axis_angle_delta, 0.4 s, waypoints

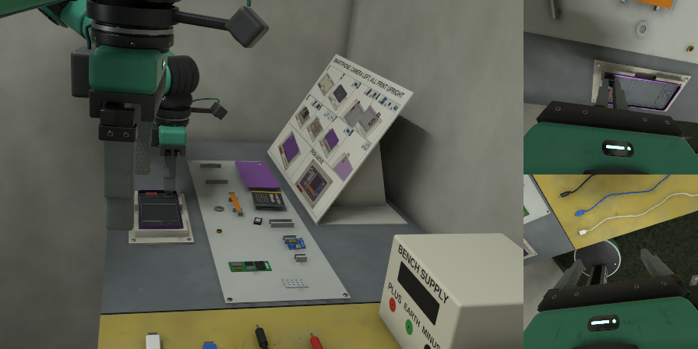R 437 -245 262, 0 0 -100, 0 -100 0, 110. L 438 317 41, 0 -1 -100, 12 -99 1, 9. Base. Camera 496 -703 451, 11 93 -35, 99 -8 10

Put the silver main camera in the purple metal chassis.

right position: 0.0 0.0 0.0; rotation: 0.95 0.32 0.04 0.1
left position: 0.0 -0.1 -0.3; rotation: 0.98 0.18 -0.10 0.5; gripper: 0.9
base: 0.0 0.0 0.0
